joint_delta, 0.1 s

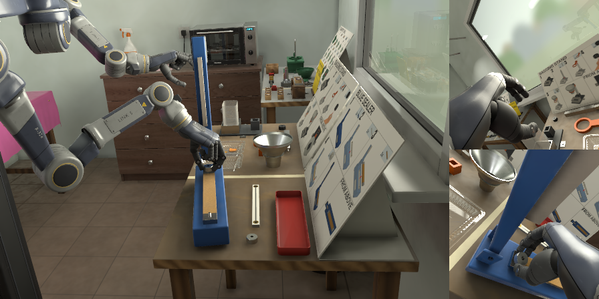R joints -53 28 18 81 -32 -80 40, 494 55 84, -1 0 -100, 99 -12 -1, 19, tips 16 31 124, 24 64 126, 6 65 124, -10 40 65, -21 39 59. L joints 93 99 -130 129 -37 -57 129, 452 379 273, 68 18 -71, -68 -18 -71, 48, tips 15 -15 124, 24 -78 125, 6 -79 125, -10 -40 66, -21 -39 59. Torso joints 635. Base. Camera 511 -1008 554, 3 93 -37, 100 -6 -7

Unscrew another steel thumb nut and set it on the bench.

R567464492549691567192484t501513496i498493497m500496499r500500497l501500497 L500500500499499501501500t500500500i500500500m500500500r500500500l500500500 B500500500
